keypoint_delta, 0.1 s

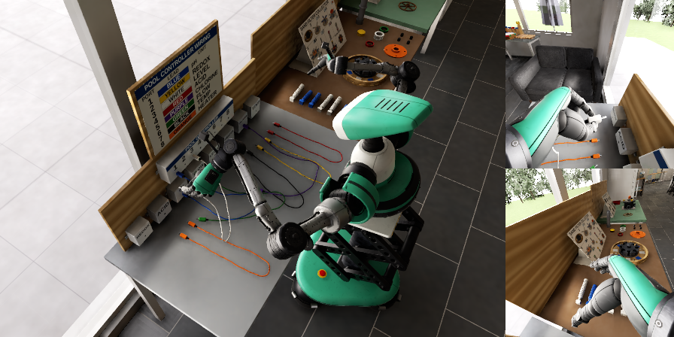R 289 1090 1437, -60 71 37, 52 0 85, 96, tips 15 -12 123, 21 106 124, 4 106 125, -13 107 122, -28 104 102. L -219 1036 710, -62 77 17, 28 1 96, 3, tips 15 -33 124, 16 -57 126, 6 -45 63, -10 -43 56, -22 -42 51. Base. Camera 1353, 0 79 61, 100 0 0

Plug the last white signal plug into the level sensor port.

R500500500t500500500i500500500m500500500r500500500l500500500 L532507549504501505504501514t502483495i502517494m500500500r500500500l500500500
